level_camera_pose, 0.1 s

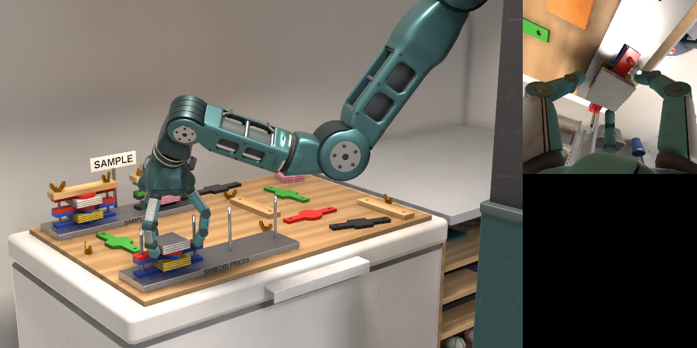R -169 538 1460, -1 100 0, 62 1 -79, 83, tips 0 -50 152, 43 25 152, -43 25 153. Base. Camera 618, 0 27 96, 100 1 0
R458634615499600500562501421083t500500500i500500500m500500500 B500500500

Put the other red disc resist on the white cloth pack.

hold
